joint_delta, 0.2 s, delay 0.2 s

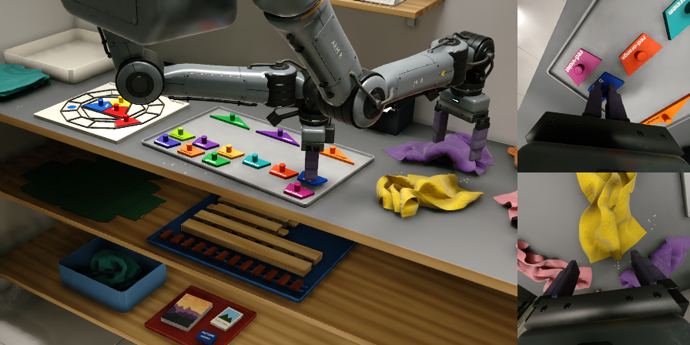R joints 32 -1 -1 64 3 -96 7, 607 -236 124, 0 0 -100, 15 99 0, 94. L joints 7 -5 -35 83 3 -91 -13, 402 -7 36, 0 0 -100, 72 70 0, 13. Torso joints 558. Base. Camera -629 -980 768, 59 66 -46, 75 -66 2

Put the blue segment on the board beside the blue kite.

L453543528627538433542487 B500500500
